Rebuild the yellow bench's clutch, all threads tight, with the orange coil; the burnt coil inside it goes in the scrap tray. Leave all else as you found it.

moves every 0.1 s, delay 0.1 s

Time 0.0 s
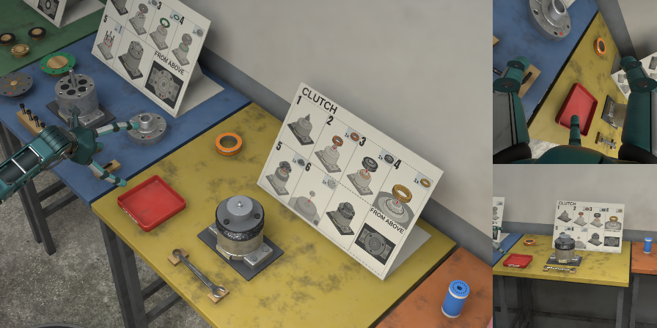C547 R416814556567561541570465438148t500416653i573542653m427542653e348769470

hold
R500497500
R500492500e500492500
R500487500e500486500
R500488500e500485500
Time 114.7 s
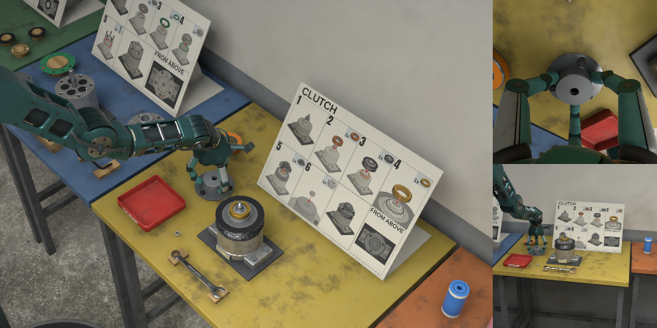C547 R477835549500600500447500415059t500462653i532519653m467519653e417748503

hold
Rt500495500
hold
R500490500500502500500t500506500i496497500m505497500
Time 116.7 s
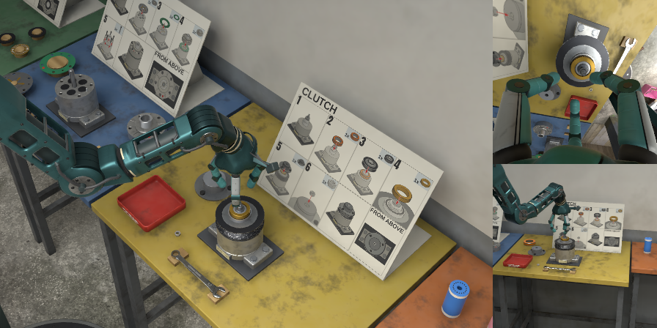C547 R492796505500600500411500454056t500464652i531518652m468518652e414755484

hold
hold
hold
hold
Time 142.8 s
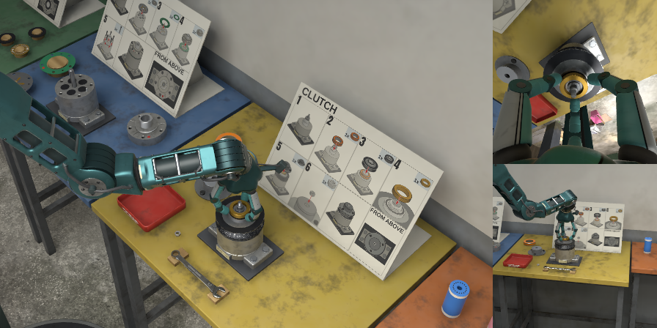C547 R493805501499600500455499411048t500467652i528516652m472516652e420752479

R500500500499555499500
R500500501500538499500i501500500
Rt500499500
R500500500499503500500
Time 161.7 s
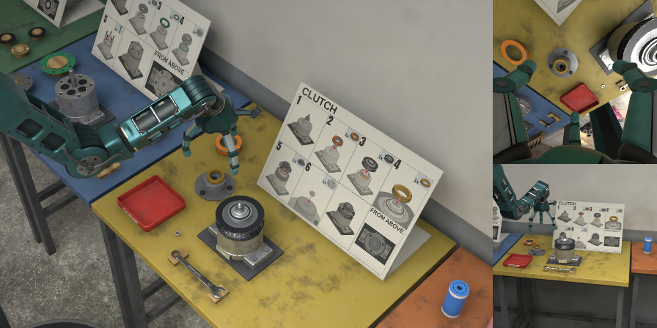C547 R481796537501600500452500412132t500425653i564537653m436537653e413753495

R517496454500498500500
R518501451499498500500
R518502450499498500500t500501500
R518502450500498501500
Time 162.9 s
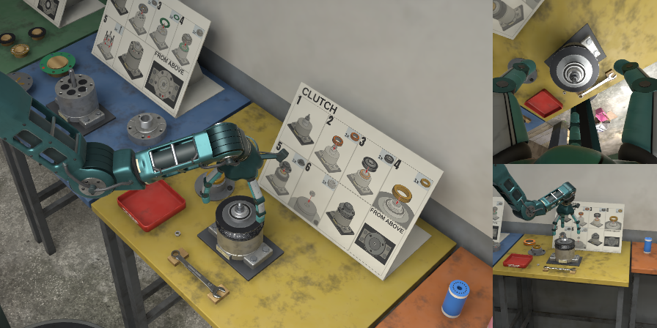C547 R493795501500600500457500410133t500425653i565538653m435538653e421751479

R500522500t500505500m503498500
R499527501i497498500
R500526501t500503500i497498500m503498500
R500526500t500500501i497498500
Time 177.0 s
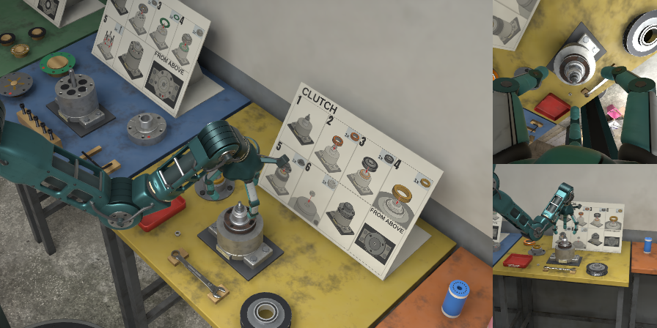C547 R494796501500600500443500418093t500445652i547527652m452528652e431778481

R500517499t500515499i482489498m519489498
R500521500t500501500i498499500m502499500
R500522500t500499500
R500522500t500495500
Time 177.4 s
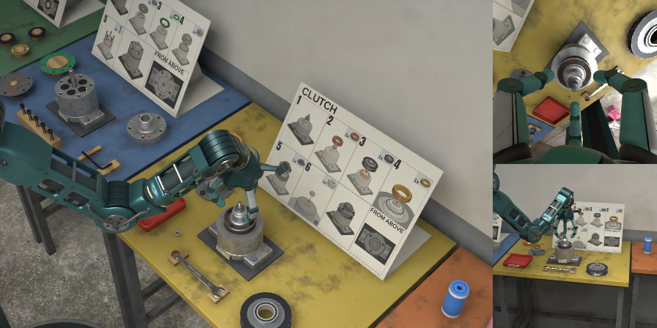C547 R494803501500600500443500418073t500453652i538522652m462522652e429780481

R499522500t500499500
R500522500
R500521500
R500516500
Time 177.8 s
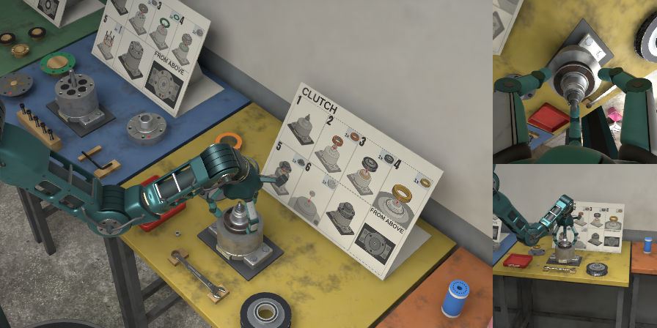C547 R494812501500600500443500418083t500450652i543525652m457525652e425783480

R500509500
R500504500
hold
hold
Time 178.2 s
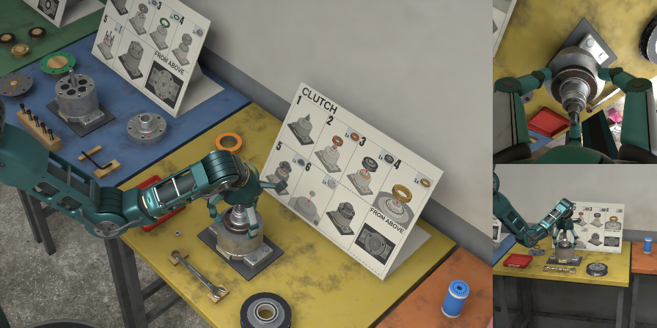C547 R494816501500600500443500418083t500450652i543525652m457525652e423784480

hold
Rt500505500i496498500m504498500
hold
Rt500505500i496498500m504498500
Rt500505500i496498500m504498500
Rt500505500i496498500m500500501
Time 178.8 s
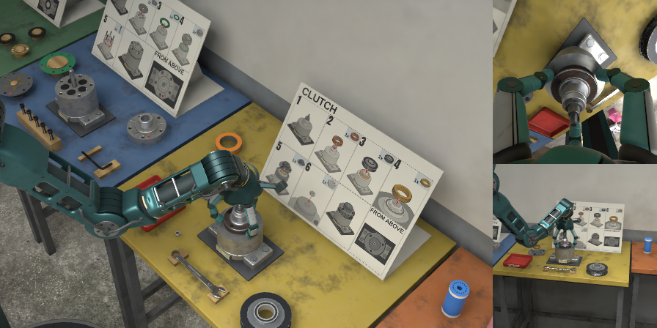C547 R494816501500600500443500418076t500454652i540523652m459524652e423784480

Rt500499500i496498500
Rt500499500i496498500
Rt500508499i491495499m511494498
Rt500518496i480489494m522487494
Rt500525493i472484489m530483489
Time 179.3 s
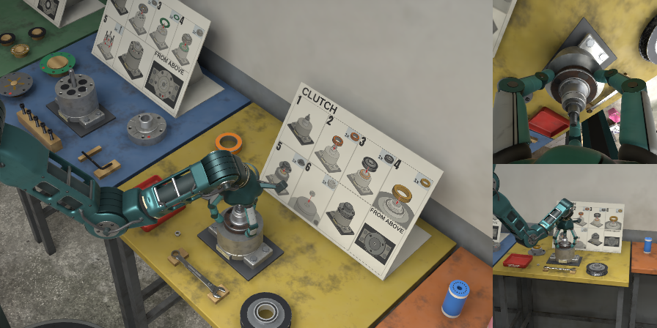C547 R494816501500600500443500418072t500455652i536521652m460523653e423784480

hold
hold
R499496500
R499492500
R500485500
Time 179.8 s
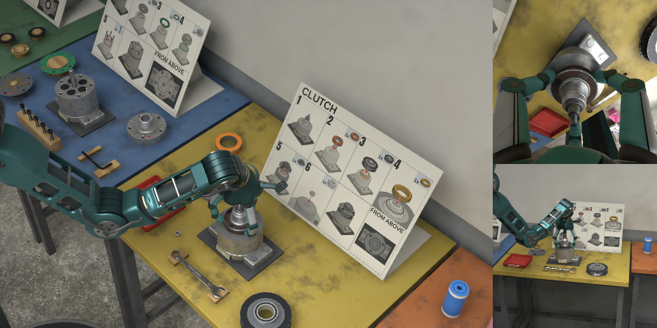C547 R493816501500600500443500418069t500458652i535520652m461522652e423785480

R500481500
R500477500
R500476500
R500476500
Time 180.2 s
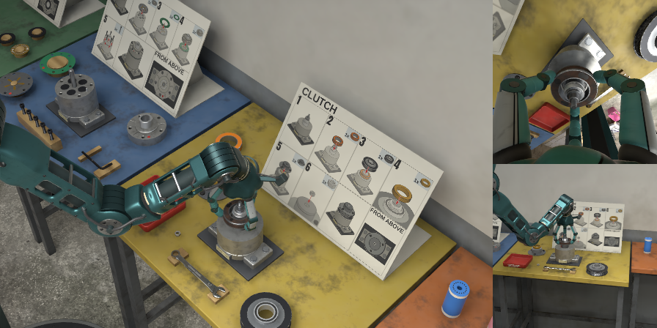C547 R493809501500600500443500418069t500458652i535520652m461522652e426783480

R500477500
R500476500
R499478500
R499483500
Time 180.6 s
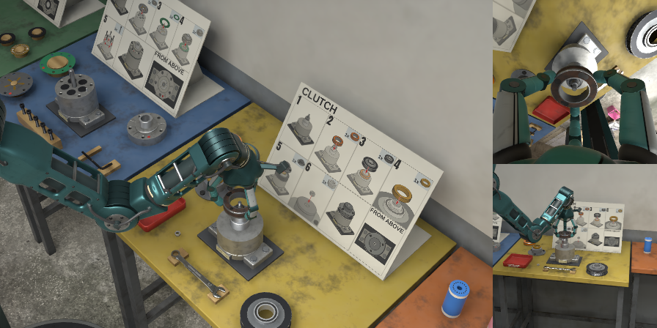C547 R494799501500600500443500418069t500458652i535520652m461522652e429779481

R500490500
R500495500
hold
Rm529485490
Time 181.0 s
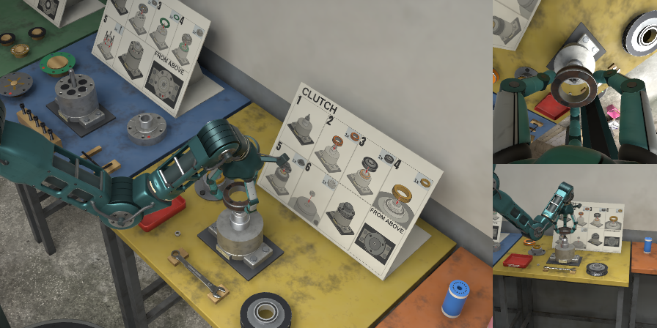C547 R494795501500600500443500418069t500458652i535520652m461522652e431778481

Rm529485490
R497499501m529485490
R481499510500499500500m529485490
R464498521500498499500m529485490
R454498526500497497500m529485490
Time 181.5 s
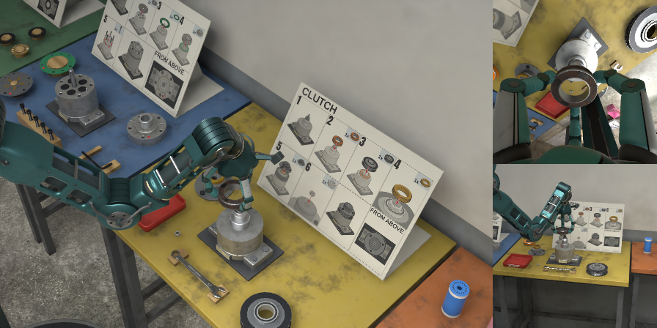C547 R489795503500600500444500417069t500458652i535520652m461522652e430779482

R452498526501497496500m529485490
R453499526502497496500m529485490
R454499526503497497500m529485490
R455499525502497498500m529485490
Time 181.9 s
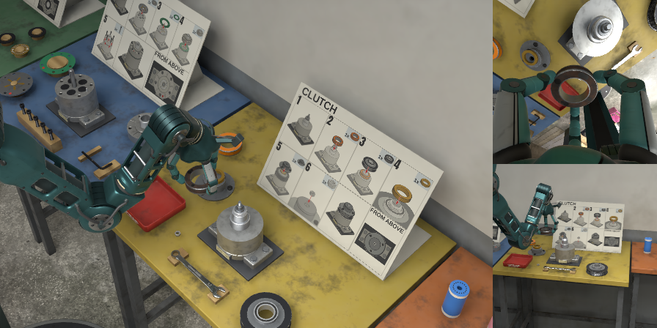C547 R469794515507600502448505415069t500458652i535520652m461522652e417788487

R455499525501497500500m529485490
R456502525501497501500m529485490
R459506524501497501500m529486490
R465517520501497501500m529486490
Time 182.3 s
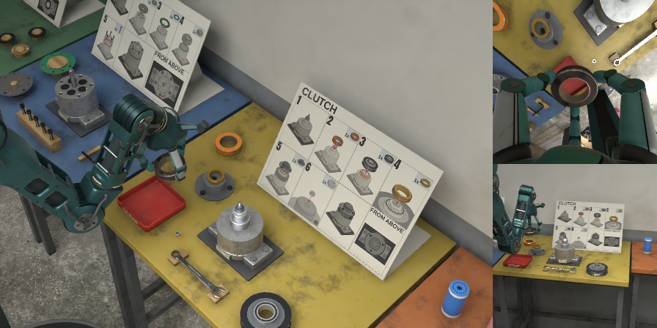C547 R451795526508600504451508413069t500458652i535520652m461522652e406793491

R470528516500497502500m530486490
R476538512499497503500m530486490
R481543510498497504500m530486490
R487545508497498504500m530486490
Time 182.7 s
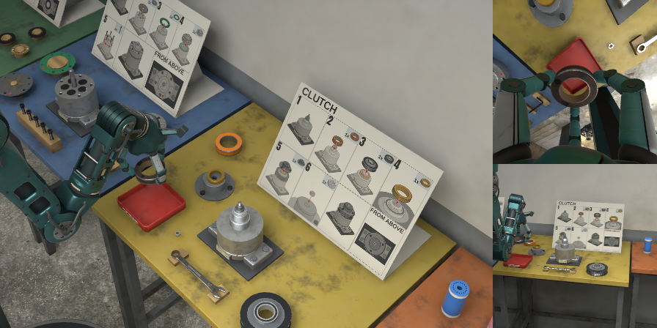C547 R439808533504600504455505411069t500458652i535520652m461522652e392798488

R492542505496499504500m530486490
R496530502m530486490
R499516500m530486490
R500506499m530486490
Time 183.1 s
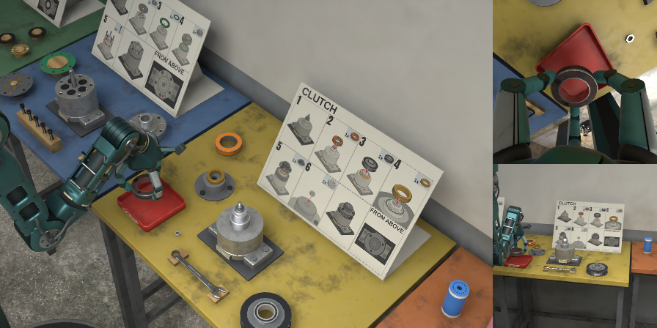C547 R436824534500600499456499410069t500458652i535520652m461522652e384800484

Rm530486490
Ri472485489m530486490
Ri472485489m530486490
Ri472485489m530486490
Ri472485489m530487490
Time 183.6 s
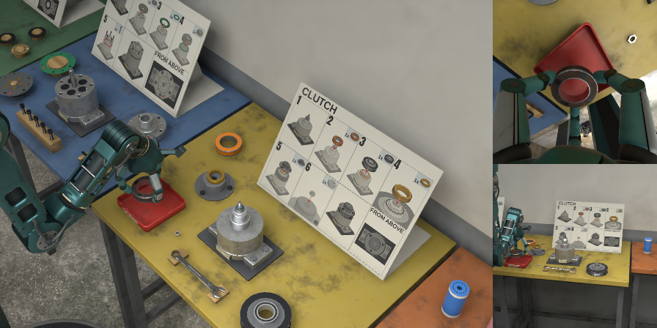C547 R436825534500600499456500410069t500458652i535520652m461522652e383800483

R500503500i472485489m530487490
R499513500i472485489m530487490
R499519499i472485489m530487490
R499520499i472485489m530487490
R500516500501499500500i472485489m530487490
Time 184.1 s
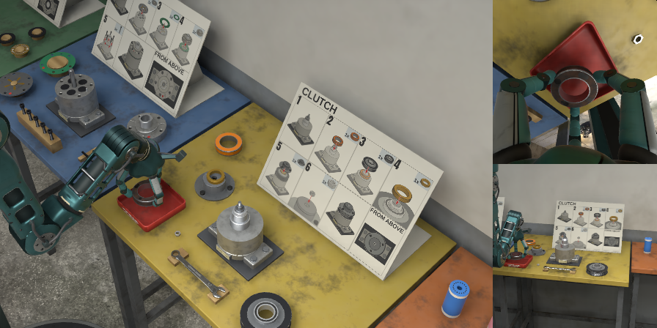C547 R436830534500600499456499410069t500458652i535520652m461522652e381800481

R500512500i472485489m530487490
R500507499i472485489m530487490
R500503499i472485489m530487490
R500500500i472485489m530487490
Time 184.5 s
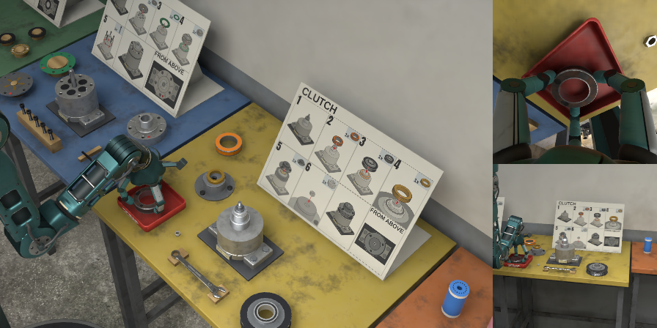C547 R436836534500600500457500410069t500458652i535520652m461522652e379800480

Ri472485489m530487490
Ri472485489m530487490
R500500500t500512497i485492496m516493497
R500500500500499500500t500499500i499500500m501500500
Ri501500500m499500500
Rt500499500i501501500m499501500
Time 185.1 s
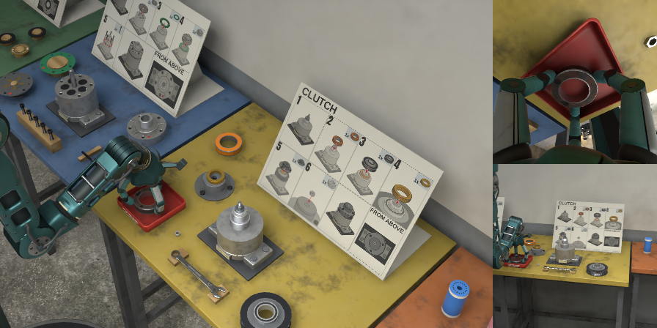C547 R436836534500600500457500410070t500457652i536521652m461523653e379800480

Rt500499500i501501500m499501500
Rt500498500i502501500m498501500
Rt500494500i507504500m495503500
Ri506503500m496502500
Rm498501500
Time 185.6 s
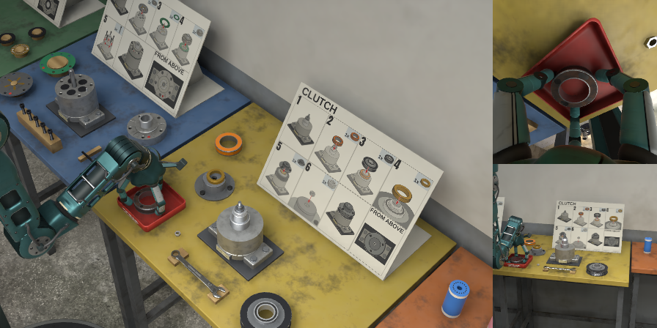C547 R436836534500600500458500409080t500452652i541524652m456525653e379800480

R500489500t500496500i504502500m498501500
R500471500t500495500i505503500m497502500
R506462507
R517467518
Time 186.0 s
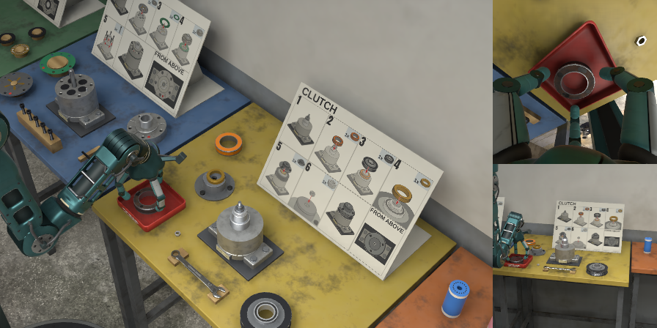C547 R436828534500600501458501409090t500446652i546527652m454527653e381800481

R528477529499499501500
R535488536
R538495540500499500500
R539498541
